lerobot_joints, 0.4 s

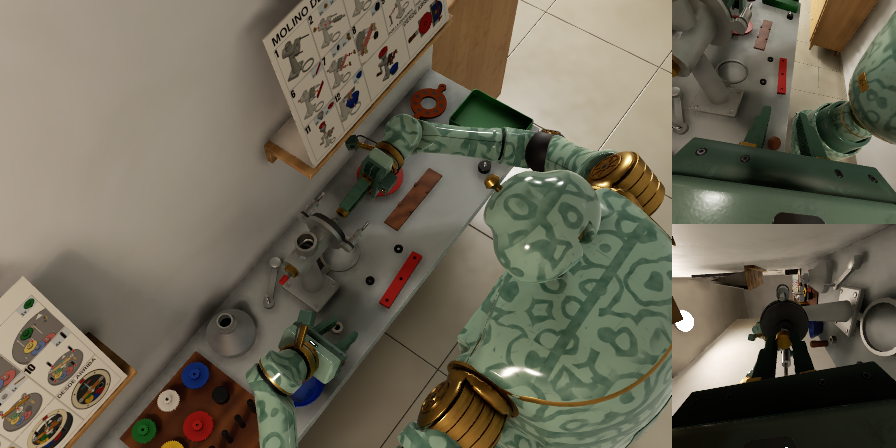R joints 47 29 -41 87 -71 68 -18, 517 -22 951, -2 100 -1, 18 0 -98, 21. L joints 34 72 -33 128 -86 69 -75, 370 182 934, -1 -79 -61, -100 2 0, 37. Torso joints 268. Base. Camera -13 539 2315, 34 -34 -88, -79 -62 -7
{"right_j1.pos": 46.5, "right_j2.pos": 28.6, "right_j3.pos": -41.1, "right_j4.pos": 86.9, "right_j5.pos": -71.3, "right_j6.pos": 67.7, "right_j7.pos": -18.4, "right_grip.pos": 19, "left_j1.pos": 33.9, "left_j2.pos": 72.1, "left_j3.pos": -33.3, "left_j4.pos": 127.7, "left_j5.pos": -85.9, "left_j6.pos": 68.6, "left_j7.pos": -75.1, "left_grip.pos": 33, "t1.pos": 268.4, "forward.pos": 0.0, "left.pos": 0.0, "turn_left.pos": 0.0}

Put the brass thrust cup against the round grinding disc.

{"right_j1.pos": 46.5, "right_j2.pos": 28.2, "right_j3.pos": -41.2, "right_j4.pos": 86.9, "right_j5.pos": -71.5, "right_j6.pos": 67.2, "right_j7.pos": -18.0, "right_grip.pos": 0, "left_j1.pos": 33.9, "left_j2.pos": 72.1, "left_j3.pos": -33.3, "left_j4.pos": 127.7, "left_j5.pos": -85.9, "left_j6.pos": 68.6, "left_j7.pos": -75.1, "left_grip.pos": 33, "t1.pos": 268.4, "forward.pos": 0.0, "left.pos": 0.0, "turn_left.pos": 0.0}
